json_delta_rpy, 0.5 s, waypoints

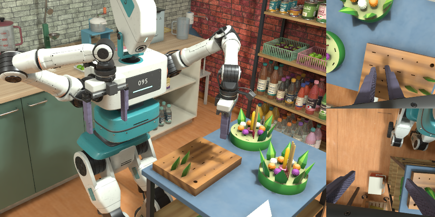R 303 -277 1107, 0 0 -100, 0 100 0, 128. L 484 134 996, -4 8 -100, 42 -91 -9, 22. Base. Camera 1262 -897 1752, -66 60 -46, 66 75 3

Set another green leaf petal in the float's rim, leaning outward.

{"right": {"position": {"x": 0.1, "y": -0.1, "z": 0.0}, "rotation": {"roll": 0.1, "pitch": 0.0, "yaw": 0.0}}, "left": {"position": {"x": -33.3, "y": -87.0, "z": -3.3}, "rotation": {"roll": 7.0, "pitch": 3.2, "yaw": 56.1}}}
